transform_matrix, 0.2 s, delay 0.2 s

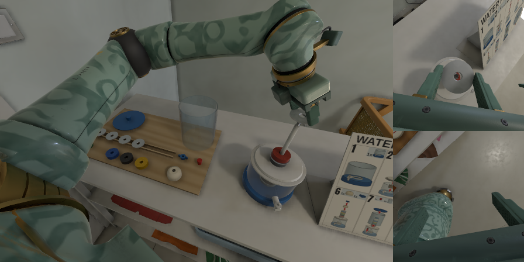R 296 -386 736, 0 0 -100, -13 -99 0, 110. L 556 27 1111, 42 -38 -82, -68 -74 -1, 52. Base. Head 36 42. Camera 150 49 1337, 60 44 -67, 59 -81 0
right matrix: 0.991 -0.135 -0.004 0.296 -0.135 -0.991 -0.003 -0.386 -0.003 0.004 -1.000 0.736; gripper: 0.110
left matrix: 0.603 -0.676 0.424 0.556 -0.558 -0.737 -0.381 0.027 0.570 -0.007 -0.822 1.111; gripper: 0.052
base: 0.000 0.000 0.000
head: 0.632 0.738

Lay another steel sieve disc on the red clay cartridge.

right matrix: 0.991 -0.135 -0.003 0.296 -0.135 -0.991 -0.003 -0.386 -0.003 0.003 -1.000 0.736
left matrix: 0.603 -0.675 0.426 0.558 -0.557 -0.738 -0.382 0.027 0.572 -0.007 -0.820 1.086; gripper: 0.042
head: 0.630 0.739
